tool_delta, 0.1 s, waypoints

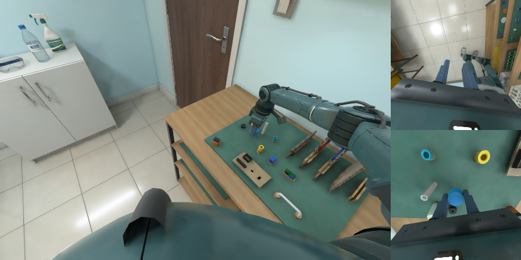R 274 581 519, 0 100 1, -64 0 -77, 35. L -400 218 121, 0 100 0, 98 0 21, 31. Base. Head -12 48. Camera 634, 0 74 67, 100 0 0

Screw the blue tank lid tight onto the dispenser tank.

R504501472500500501495 L500500500499500500500 B500500500 E498499
